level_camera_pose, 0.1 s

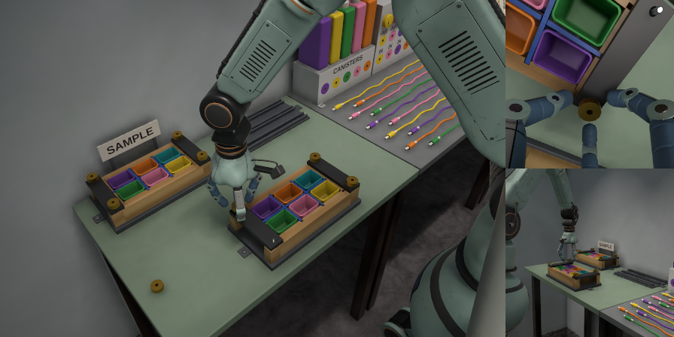R -64 634 591, 0 100 0, -75 0 -66, 43, tips 0 -29 147, 26 15 146, -26 15 147. Base. Camera 1496, -3 67 74, 100 5 0
R484658398500600500425500434043t500500500i500500500m500500500 B500500500

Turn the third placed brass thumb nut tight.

R484658398500600500461500408043
